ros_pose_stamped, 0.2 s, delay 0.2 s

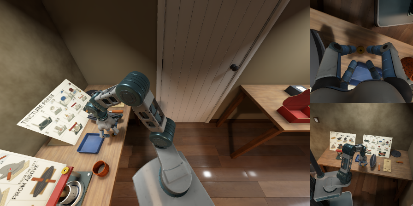R 466 249 66, -1 0 -100, -62 78 0, 48, tips 0 -34 157, 33 0 157, 0 33 157, -33 0 157. Base. Camera 13 129 715, 63 -30 -72, -42 -91 0
pose: {position: {x: 0.4655, y: 0.2490, z: 0.0661}, orientation: {x: 0.330, y: -0.944, z: 0.000, w: 0.003}}
gripper: {position: 0.0482}
thumb: {thumb_x: 0.0000, thumb_y: -0.0337, thumb_z: 0.1571}
index: {index_x: 0.0332, index_y: 0.0000, index_z: 0.1571}
middle: {middle_x: 0.0000, middle_y: 0.0334, middle_z: 0.1570}
ring: {ring_x: -0.0334, ring_y: 0.0000, ring_z: 0.1572}
base: {forward: 0.0000, left: 0.0000, turn_left: 0.000}

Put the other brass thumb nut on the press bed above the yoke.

pose: {position: {x: 0.4666, y: 0.2483, z: 0.0602}, orientation: {x: 0.332, y: -0.943, z: -0.001, w: 0.000}}
gripper: {position: 0.0483}
thumb: {thumb_x: 0.0000, thumb_y: -0.0337, thumb_z: 0.1572}
index: {index_x: 0.0331, index_y: 0.0000, index_z: 0.1572}
middle: {middle_x: 0.0000, middle_y: 0.0335, middle_z: 0.1569}
ring: {ring_x: -0.0339, ring_y: 0.0000, ring_z: 0.1573}
